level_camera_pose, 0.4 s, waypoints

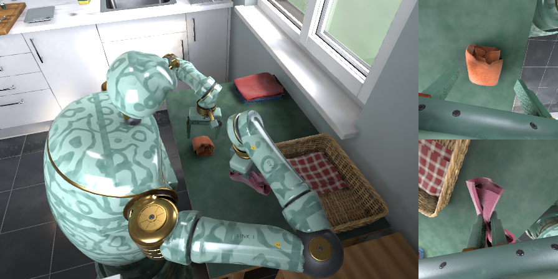R 104 654 489, 13 98 12, -53 17 -83, 10. L -38 757 745, -13 99 -2, -99 -13 -9, 96. Base. Camera 840, -1 72 69, 100 2 0
R526664372513598512447517417010 L490689436487599498401487491096 B500500500

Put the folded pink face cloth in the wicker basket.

R548654365527596510415529455006
